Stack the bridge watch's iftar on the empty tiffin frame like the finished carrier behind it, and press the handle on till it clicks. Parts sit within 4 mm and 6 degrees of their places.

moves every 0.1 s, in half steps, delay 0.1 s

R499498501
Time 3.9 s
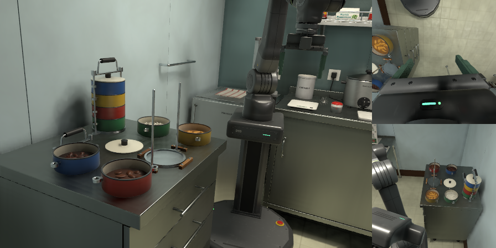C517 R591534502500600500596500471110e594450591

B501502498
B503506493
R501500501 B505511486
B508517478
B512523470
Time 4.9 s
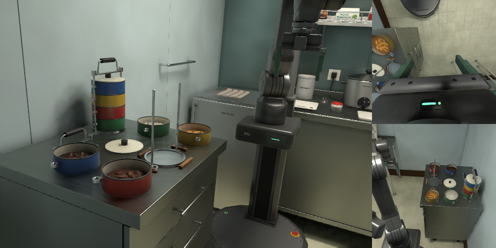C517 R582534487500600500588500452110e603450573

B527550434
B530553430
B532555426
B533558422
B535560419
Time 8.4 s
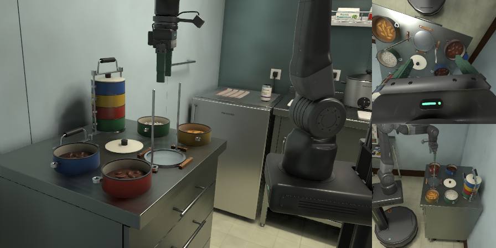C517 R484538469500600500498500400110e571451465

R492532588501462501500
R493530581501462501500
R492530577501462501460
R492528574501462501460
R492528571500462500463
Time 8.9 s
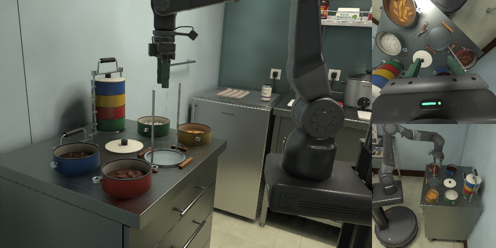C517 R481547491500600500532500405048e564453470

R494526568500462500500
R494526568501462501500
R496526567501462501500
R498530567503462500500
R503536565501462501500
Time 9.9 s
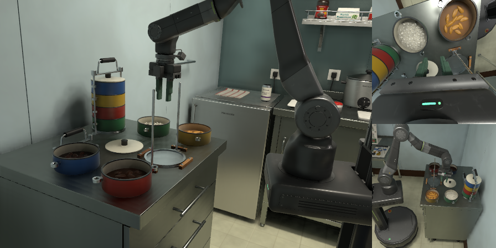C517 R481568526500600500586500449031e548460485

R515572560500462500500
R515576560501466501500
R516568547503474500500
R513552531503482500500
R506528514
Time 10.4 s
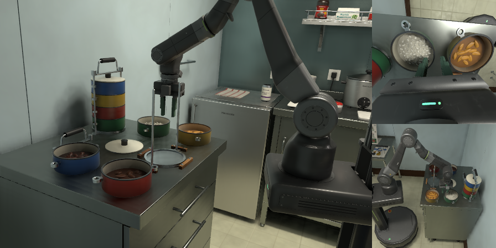C517 R485586540500600500597500474031e540468495

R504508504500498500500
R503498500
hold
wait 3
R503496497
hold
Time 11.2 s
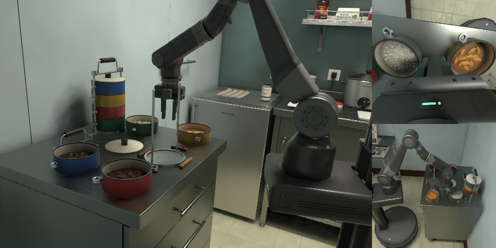C517 R485587540500600500597500475031e539468496

hold
hold
R483488501
R463480504
R454484506
R456494506
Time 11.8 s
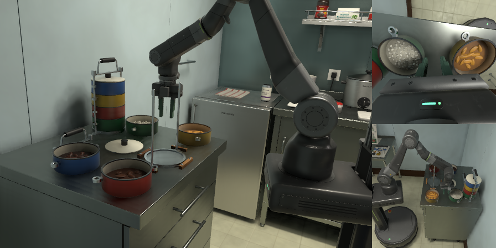C517 R480585541500600500597500475031e537470496

R469506504
R482516502
R492512500
R499504499
hold
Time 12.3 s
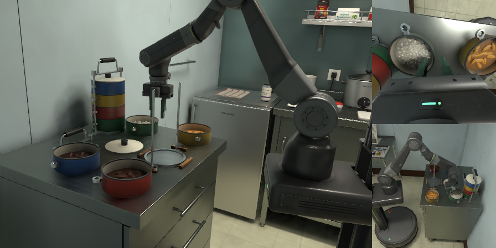C517 R473587542500600500597500475031e533473497

hold
R501514499
R500530500
R500538500
R503534500
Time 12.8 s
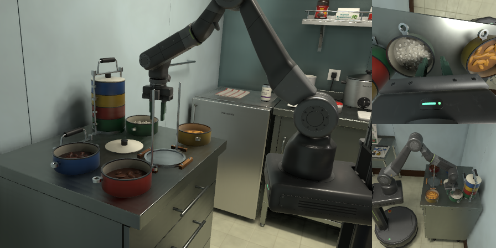C517 R473591542500600500597500475031e530475498

R504520498
R501506499
hold
R501498499500500500468
hold
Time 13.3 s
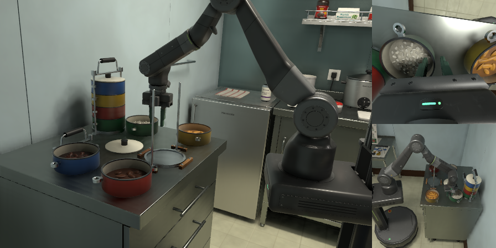C517 R473595542500600500597500475031e529477499

hold
hold
hold
hold
hold
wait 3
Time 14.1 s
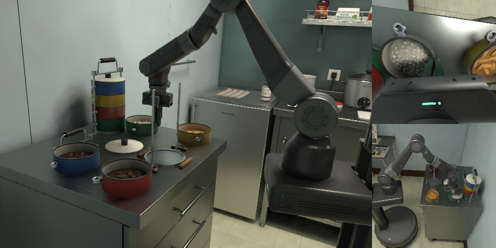C517 R473595542500600500597500475005e529476499

R501496499
R503484497
R505468494
R513450480
R521434462
R529422448500500503500
R530414441
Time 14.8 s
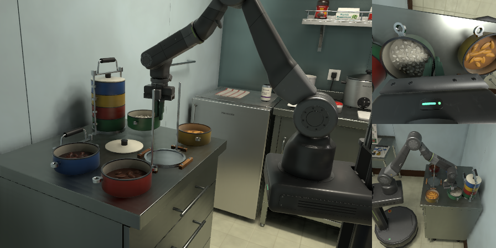C517 R477584537501600500597499475005e538468492

R527412438
R523410440501502501500
R520410440501504501500
R519408438500508503500
R516408438499510501500
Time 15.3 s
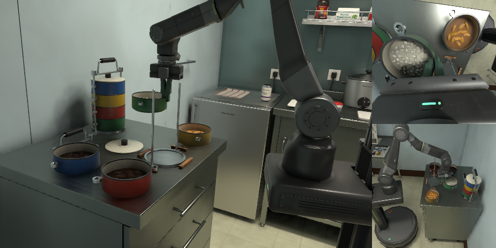C517 R483561521500600500596500473005e556456480

R513408439499512501500
R510410436500512500500
R510412433500512500500
R514418426500512503500
R519428420500512503500
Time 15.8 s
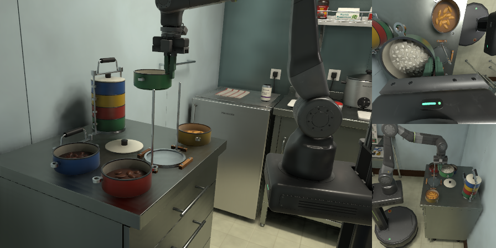C517 R486538504501600500593499463005e570451472

R529444412499510501500
R539464408500508500500
R546486409
R549504414
R540518439499502501500
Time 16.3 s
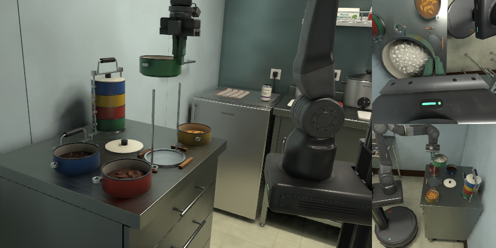C517 R496528480501600501590500456005e586448467

R526524466
R509516487
hold
hold
hold
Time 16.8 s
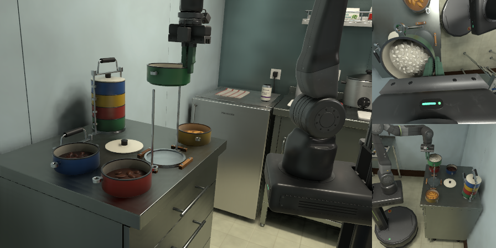C517 R500532474501600500590499455005e588448467

hold
hold
R501498501
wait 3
R500518503502498504500
R499540504503498506500
R500546503503498503500
R499538501
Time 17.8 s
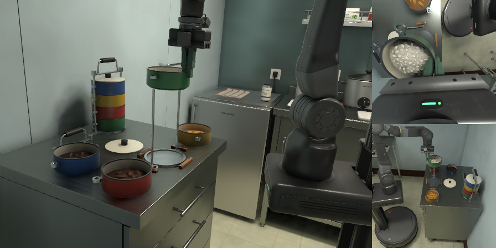C517 R500538474499600501590501456005e587448467

R500530500
R501528501
R501536501
R501554501
R500576500
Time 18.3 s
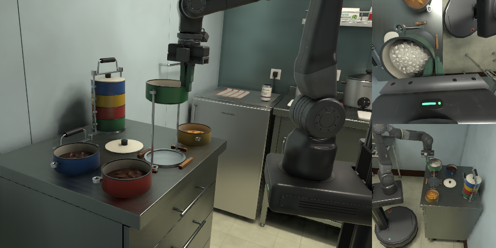C517 R500549474499600501590501457005e582449466

R500592500
R501598501
R503600500
R501600501
R501596501
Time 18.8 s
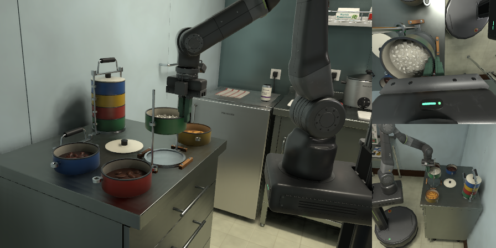C517 R500575474499600501590501457005e564453464

R501580501
R503560500
R503540500
R501524501
R501510501
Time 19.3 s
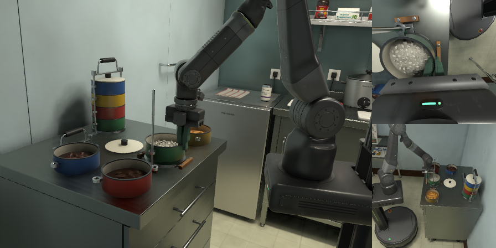C517 R500593474499600501590501457005e551458463

hold
hold
R501498501
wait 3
R503498500500500500521
hold
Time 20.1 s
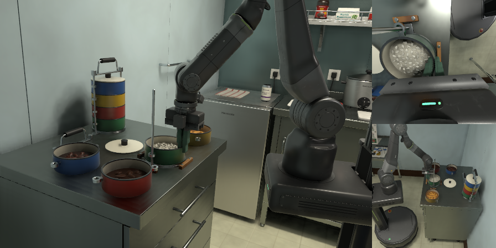C517 R500594474499600501590501457005e550458463

hold
hold
R500500500
hold
R501492501500500500506
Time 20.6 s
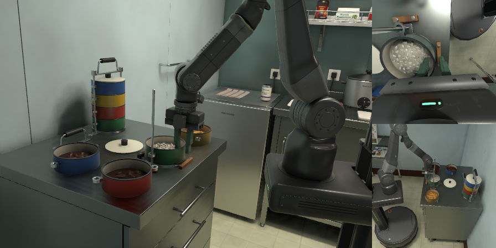C517 R499594474499600501590501457026e550458463

R503470500
R504456496501502501500
R506454484501504501500
R508458464500508500500
R506452435499514499500
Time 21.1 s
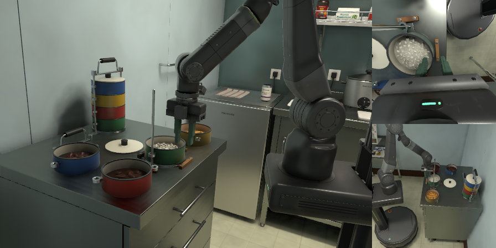C517 R500584471499600501589502454032e560454462

R498448414499520499500
R480452403500526500500
R461466404500530500500
R444482407499532499500
R433498414497532500500
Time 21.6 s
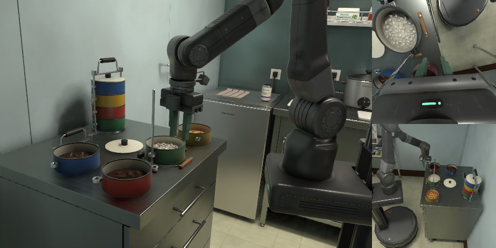C517 R493574446500600501575501434032e562454455

R429514418497530500500
R429528421497528500500
R433540422499528499500
R443546429499524501500
R462546446499516501500
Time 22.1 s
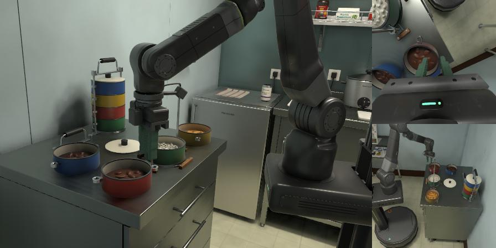C517 R475582425500600501555500417032e544465442

R480536465499508501500
R494518486
hold
hold
R501498501
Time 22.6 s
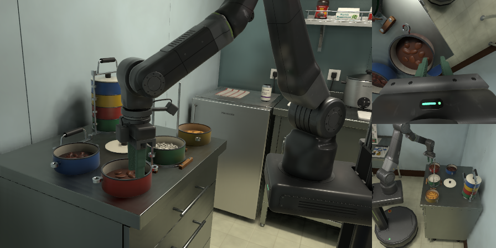C517 R472587420500600500552500415032e540468438

hold
R503510503
R503526503
R503536503
R501536501
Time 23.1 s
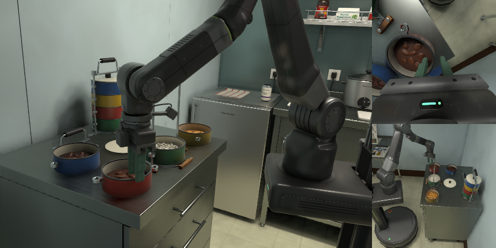C517 R472592420500600500552500415032e538470437

R501524501
hold
hold
R503496503500500500468
hold
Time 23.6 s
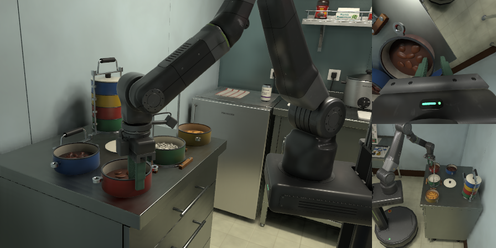C517 R472595420500600500553500415032e536471436

hold
hold
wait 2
R501496501
R501478501
R501454501499496501500
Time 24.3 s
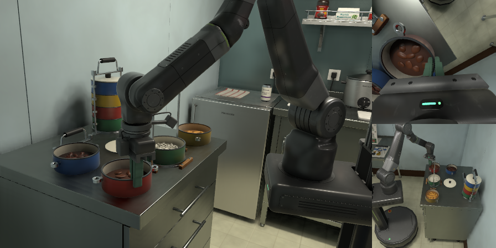C517 R472595420500600500552500415005e537471437

R504422504499490501500
R507400504501484501500
R510390507501480501500
R513390509501476501500
R518392513500474500500
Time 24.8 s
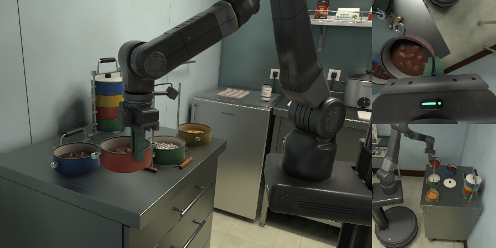C517 R473572421500600499563499422005e549461443

R520394516501472501500
R525396523501470501500
R531400528501470501500
R533404538500474500500
R533408547500476500500
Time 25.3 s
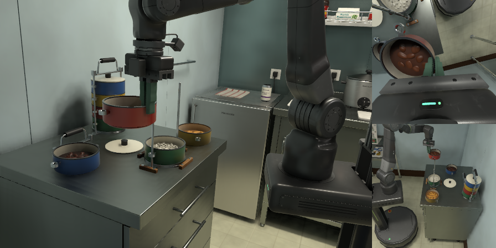C517 R479545426500600500581500441005e564454452

R532416560501478501500
R533424571501480501500
R533440582501488501500
R533456591501494501500
R536476596
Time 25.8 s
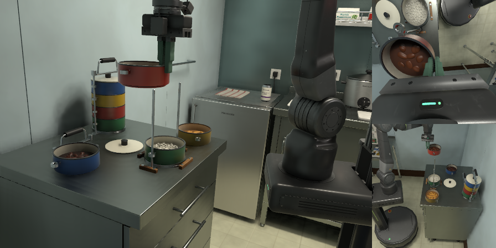C517 R488526444500600499589499455005e578449462

R537492599
R539512596
R539526590
R533534571
R523534549
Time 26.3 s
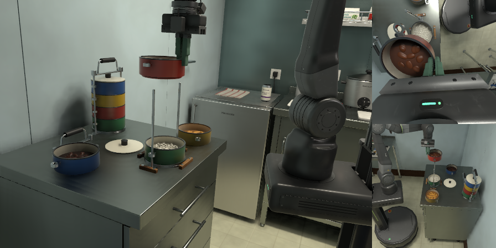C517 R498528469501600499590499456005e588448467

R512522525
hold
R501498501
hold
hold
R500516500503502503500
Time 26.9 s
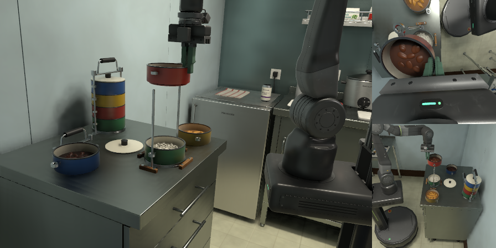C517 R500532474501600500590499456005e588448467

R500536500
R500544500503502503500
R500538500
R500532500
R501528501
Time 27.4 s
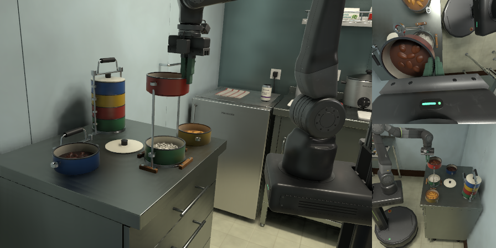C517 R500542474500600501589501455005e585448467

R501534501
R501546501
R500568500
R500588500
R500598500
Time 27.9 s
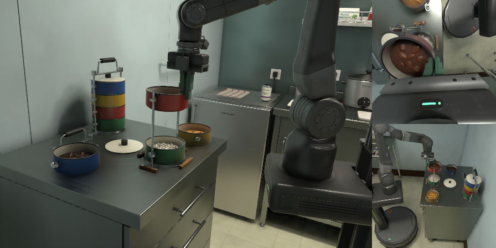C517 R500556474500600501589501455005e577450466

R501598501
R503582500
R503562500
R503542500
R501528501
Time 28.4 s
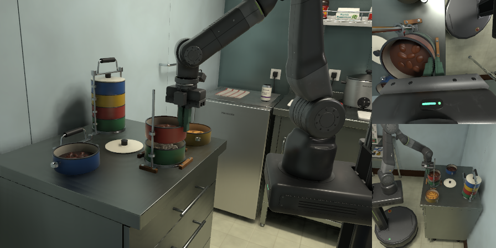C517 R500579474500600501589501455005e562453464

R501512501
R501502501
hold
hold
R501498501
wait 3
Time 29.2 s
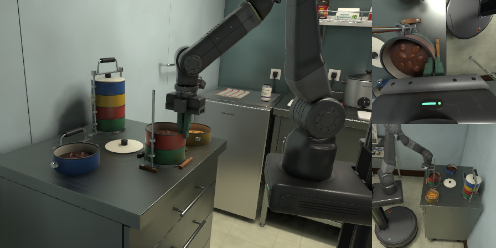C517 R500582474500600501589501455005e561454464

hold
hold
hold
hold
R501500501500500500521
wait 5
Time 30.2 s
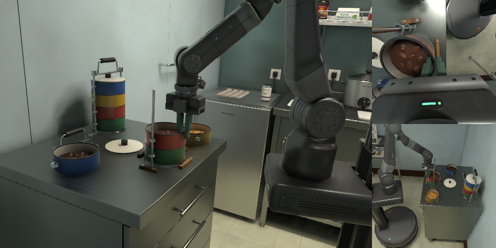C517 R500582474500600501589501455026e560454464

R501496499500500500506
R501480499
R503462500500500503500
R512460508500498503500
R525468520500494500500
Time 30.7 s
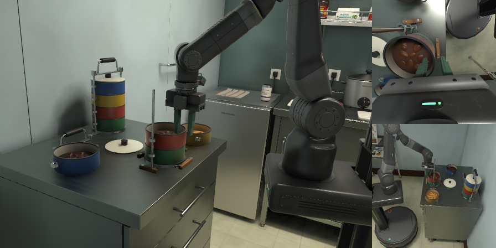C517 R500577474499600501589502455032e566452465

R544476541500488500500
R563478561500480500500
R573480578499474499500
R570486586499470499500
R555496594501468499500
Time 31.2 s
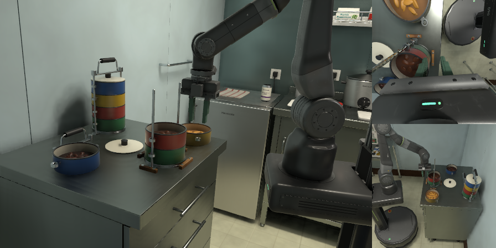C517 R514571489499600500596501470032e581449469

R541506600501466499500
R524522604501464499500
R516536604501466499500
R513550599501470499500
R515558593501472499500
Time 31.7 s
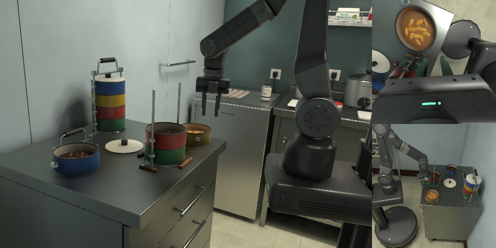C517 R523576515500600500600500501032e572451478

R516554572500478500500
R515546549500486500500
R510528525
hold
hold
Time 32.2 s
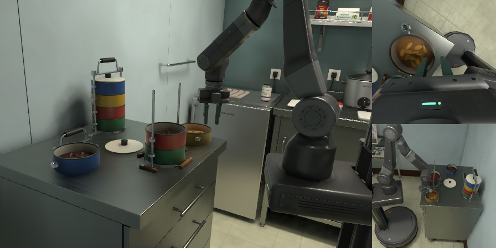C517 R526587530500600499599500515032e563455488

hold
hold
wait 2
R500500497
hold
hold
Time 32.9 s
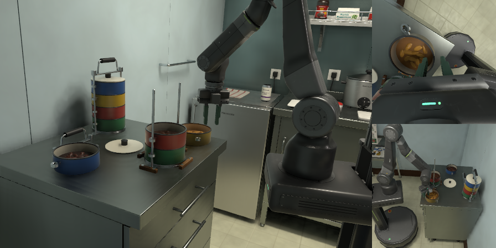C517 R526587529500600500599500515032e563455488

R501498499
hold
R501506499
R499522499
R499534499
R499538499
R500530500
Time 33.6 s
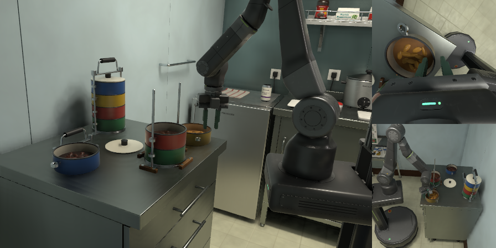C517 R525593529500600500599500515032e558457490

R501516499
hold
hold
R501498499500498500468
hold
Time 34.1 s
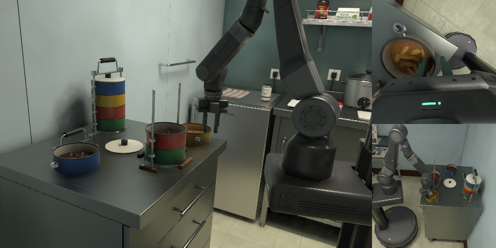C517 R525595529500600500599500515032e556458491

hold
hold
hold
hold
R501488499501502501500
R501466499
